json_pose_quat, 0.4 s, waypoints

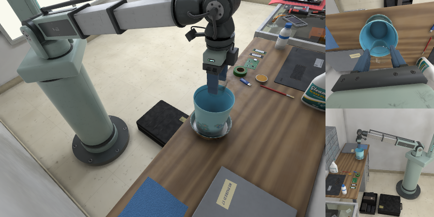R 716 -554 226, 6 -6 -100, 64 77 0, 55. Camera 535 -967 619, 1 66 -75, 99 -13 -9
{"arm": {"position": [0.716, -0.554, 0.226], "rotation": [0.039, 0.341, 0.939, -0.015], "gripper": 0.055}}

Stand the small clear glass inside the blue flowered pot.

{"arm": {"position": [0.713, -0.553, 0.107], "rotation": [0.039, 0.342, 0.939, -0.015], "gripper": 0.049}}
